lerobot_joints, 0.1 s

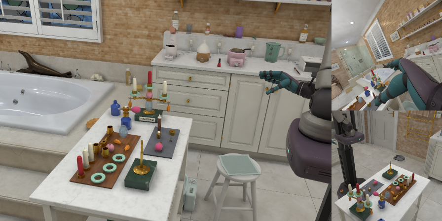R joints 93 36 -6 134 102 93 -109, 253 -306 1177, 93 22 -28, 32 -85 41, 96, tips 15 -12 123, 21 106 124, 4 106 125, -13 107 122, -28 104 102. Torso joints 821. Base. Camera 308 968 1602, 27 -86 -44, -95 -32 4
{"j1.pos": 93.1, "j2.pos": 36.0, "j3.pos": -5.8, "j4.pos": 134.3, "j5.pos": 102.5, "j6.pos": 92.6, "j7.pos": -109.3, "grip.pos": 100, "thumb_x.pos": 14.9, "thumb_y.pos": -12.0, "thumb_z.pos": 123.1, "index_x.pos": 21.1, "index_y.pos": 105.6, "index_z.pos": 124.3, "middle_x.pos": 3.9, "middle_y.pos": 106.3, "middle_z.pos": 125.3, "ring_x.pos": -12.6, "ring_y.pos": 106.7, "ring_z.pos": 121.6, "little_x.pos": -28.1, "little_y.pos": 104.3, "little_z.pos": 102.2, "t1.pos": 821.2, "forward.pos": 0.0, "left.pos": 0.0, "turn_left.pos": 0.0}

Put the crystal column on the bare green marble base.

{"j1.pos": 93.1, "j2.pos": 36.0, "j3.pos": -5.9, "j4.pos": 134.3, "j5.pos": 102.4, "j6.pos": 92.7, "j7.pos": -109.4, "grip.pos": 100, "thumb_x.pos": 14.9, "thumb_y.pos": -12.0, "thumb_z.pos": 123.1, "index_x.pos": 21.1, "index_y.pos": 105.6, "index_z.pos": 124.3, "middle_x.pos": 3.9, "middle_y.pos": 106.3, "middle_z.pos": 125.3, "ring_x.pos": -12.6, "ring_y.pos": 106.7, "ring_z.pos": 121.6, "little_x.pos": -28.1, "little_y.pos": 104.3, "little_z.pos": 102.2, "t1.pos": 821.2, "forward.pos": 0.0, "left.pos": 0.0, "turn_left.pos": 0.0}
